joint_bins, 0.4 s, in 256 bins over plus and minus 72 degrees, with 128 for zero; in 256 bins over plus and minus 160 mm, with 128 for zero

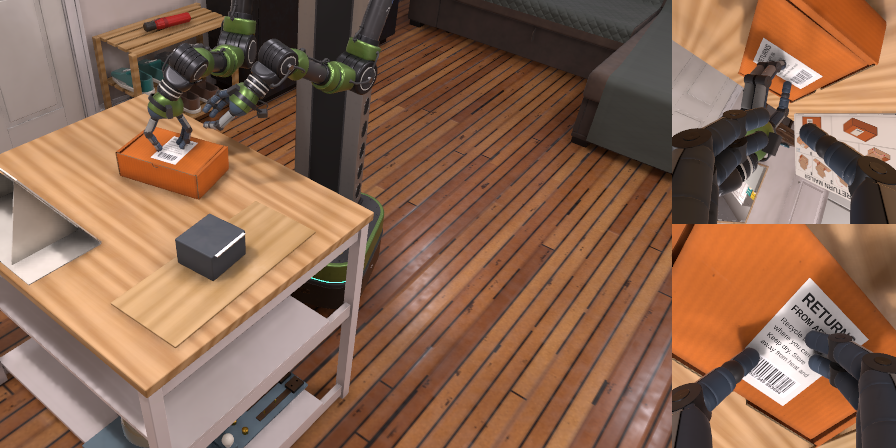R joints -5 15 99 -30 -86 -135, 591 -232 94, 0 0 -100, -70 71 0, 40, tips 0 -30 146, 12 26 147, -12 29 147. L joints -21 18 102 9 -73 -113, 595 -103 209, 6 -79 -62, 90 30 -30, 26, tips 0 22 146, 12 -21 147, -12 -21 147. Torso joints 607. Base. Camera 1876 619 1051, -75 -22 -63, -32 94 6

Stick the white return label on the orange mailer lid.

128 136 141 128 110 117 148 128 125 128 128 128 127 128 128 127 128 128 128 128 128 128 141 128 137 128 128 119 128 128 119 128 128 128 128 128
